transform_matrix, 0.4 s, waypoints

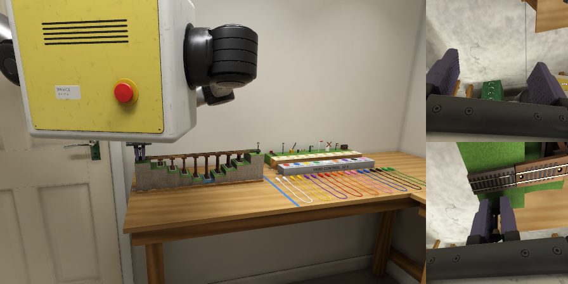R 405 158 153, 0 0 -100, 38 -93 0, 12. L 302 410 602, 0 0 -100, 0 -100 0, 94. Base. Camera -502 -285 444, 96 16 -24, 16 -99 0
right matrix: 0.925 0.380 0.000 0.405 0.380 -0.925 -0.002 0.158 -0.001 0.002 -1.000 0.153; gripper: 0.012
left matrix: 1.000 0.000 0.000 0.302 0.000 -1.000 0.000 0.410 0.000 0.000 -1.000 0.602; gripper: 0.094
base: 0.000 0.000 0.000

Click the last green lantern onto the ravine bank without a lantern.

right matrix: 0.925 0.380 0.001 0.405 0.380 -0.925 -0.002 0.158 0.000 0.002 -1.000 0.143; gripper: 0.000
